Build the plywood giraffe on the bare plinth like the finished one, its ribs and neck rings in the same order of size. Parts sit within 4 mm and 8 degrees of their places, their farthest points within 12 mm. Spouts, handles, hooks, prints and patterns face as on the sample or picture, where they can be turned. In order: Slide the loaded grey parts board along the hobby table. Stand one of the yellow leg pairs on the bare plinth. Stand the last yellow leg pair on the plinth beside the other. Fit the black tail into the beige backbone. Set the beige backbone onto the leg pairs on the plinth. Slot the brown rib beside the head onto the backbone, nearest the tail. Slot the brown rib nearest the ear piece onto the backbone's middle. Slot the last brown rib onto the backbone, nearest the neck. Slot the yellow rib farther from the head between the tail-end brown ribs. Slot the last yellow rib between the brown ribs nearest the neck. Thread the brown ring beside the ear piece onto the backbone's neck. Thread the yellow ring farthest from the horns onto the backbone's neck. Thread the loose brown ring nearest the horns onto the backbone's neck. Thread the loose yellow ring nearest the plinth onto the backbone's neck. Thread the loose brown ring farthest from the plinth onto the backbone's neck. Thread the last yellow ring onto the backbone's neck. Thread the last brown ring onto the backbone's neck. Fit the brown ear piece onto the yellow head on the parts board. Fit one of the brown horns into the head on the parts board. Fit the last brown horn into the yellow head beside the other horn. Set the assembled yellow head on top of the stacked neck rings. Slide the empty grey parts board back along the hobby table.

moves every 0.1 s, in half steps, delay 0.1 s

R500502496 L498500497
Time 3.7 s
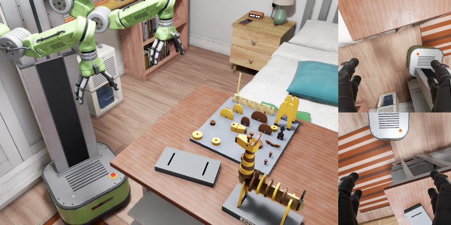C538 R427659489500600500580500560126t518426647i518574647m482574647r482426647e354617505 L494659561501600500420501440126t518574647i518426647m482426647r482574647e420619569

R499508491500498500500 L499504494501502502500
R495516484500492500500 L504504491501508502500
R491522470500484500500 L510502482500516500500
R486526452500474500500 L517500478500522500500
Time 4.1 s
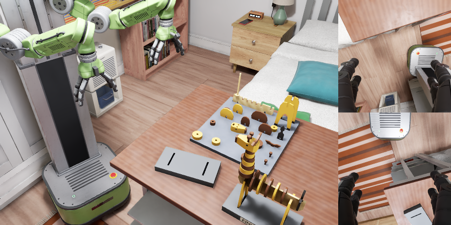C538 R426660487500600500578500563126t518426647i518574647m482574647r482426647e354618505 L495659560500600500417500444126t518574647i518426647m482426647r482574647e421619569

R482528438503468501500 L520500471500530500500
R480530430501462502500 L522500467502534499500
R479530428500460500500 L519500467502536499500
R479530428500460500500 L518500468500536500500
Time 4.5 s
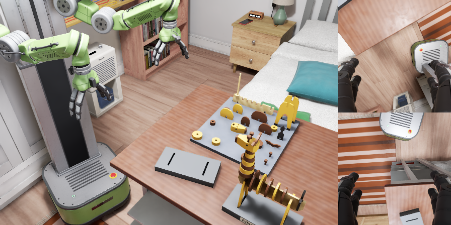C538 R422666475500600501560500580126t518426647i518574647m482574647r482426647e353618502 L499659555500600500407500464126t518574647i518426647m482426647r482574647e425619567

R478532431500462500500 L516500469500536500500
R479532428500462500500 L514502470500536500500
R479530428500460500500 L510500468500536500500
R480530430500460500500 L509500466500536500500
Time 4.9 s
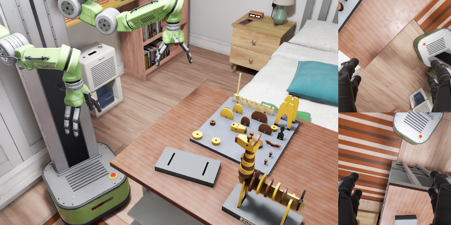C538 R418672460500600501534499594126t518426647i518574647m482574647r482426647e353619498 L502659549500600500401500490126t518574647i518426647m482426647r482574647e430619565

R479532428498460501500e499502498 L509502466500538500500e513494499
R479532428498462501500e505494485 L509502469500536500500
R479530428500462500500 L507500470500536500500
R479530428500460500500 L504502469500536500500
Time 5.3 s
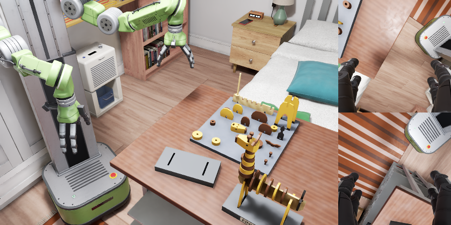C538 R413678446499600502506498600126t518426647i518574647m482574647r482426647e354619492 L504658543500600501401500517126t518574647i518426647m482426647r482574647e433618563

R479532428500460500500 L503502467500536500500
R481532427500462500500 L502500468500536500500
R482532429500462500500 L501500471500536500500
R479532428500460500500 L501502471500536500500
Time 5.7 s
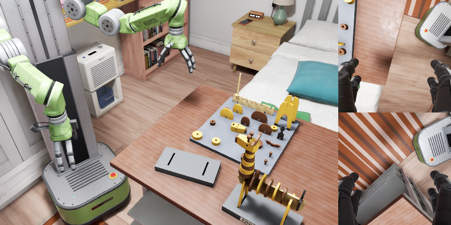C538 R408684431499600502476497597126t518426647i518574647m482574647r482426647e357618484 L504658537500600501410500543126t518574647i518426647m482426647r482574647e435619561

R480530430500462500500 L502502468500536500500
R482528433499464498500 L500502469500536500500
R486528443499470498500 L498500471500536500500
R488526454500476500500 L499502472501536502500
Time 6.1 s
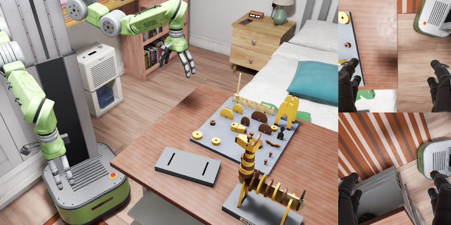C538 R405688419498600503453497588126t518426647i518574647m482574647r482426647e359616474 L505658532500600500423500563126t518574647i518426647m482426647r482574647e437619558

R493522467500482500500 L499500472501536502500
R496520479500490500500 L496502472500536500500
R498518489500496500500 L496502472500536500500
L496502472500536500500
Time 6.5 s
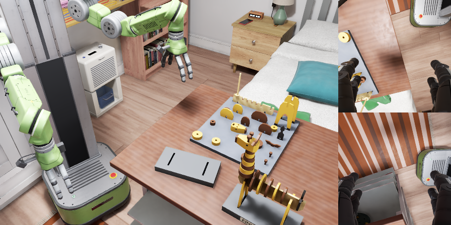C538 R402693412498600503441496581126t518426647i518574647m482574647r482426647e360615469 L504658527500600501442499582126t518574647i518426647m482426647r482574647e438620556

L497502473500536500500
L497500473500536500500
L495502473501536502500
L496502472501536502500
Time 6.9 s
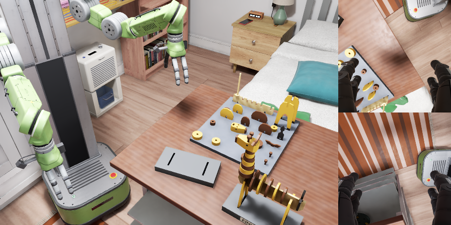C538 R402693412498600503441497581126t518426647i518574647m482574647r482426647e360615469 L503658521500600501470499595126t518574647i518426647m482426647r482574647e440620554

L495502473500536500500
L496502474500538500500
R501506494 L496502474500536500500
L496502474498536501500
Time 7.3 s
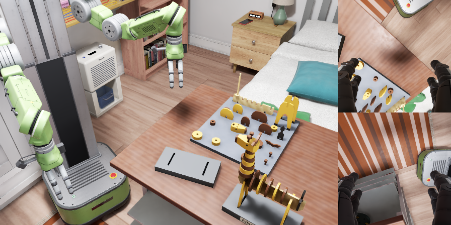C538 R402693412498600503441497581126t518426647i518574647m482574647r482426647e360616469 L502658516500600501497499600126t518574647i518426647m482426647r482574647e441621551

L496500474498536501500
L494502475501536502500
L496502479501526502500
L497504488500512500500
